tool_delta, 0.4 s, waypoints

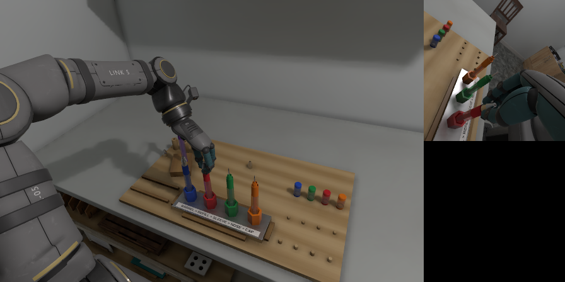R -53 398 450, 0 100 0, 64 0 -77, 5, tips 12 30 105, 21 48 106, 6 48 105. Base. Camera 1354, -5 59 81, 100 9 0

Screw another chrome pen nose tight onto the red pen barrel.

R500500501500499513495t504513496i498491497m500495498 B500500500
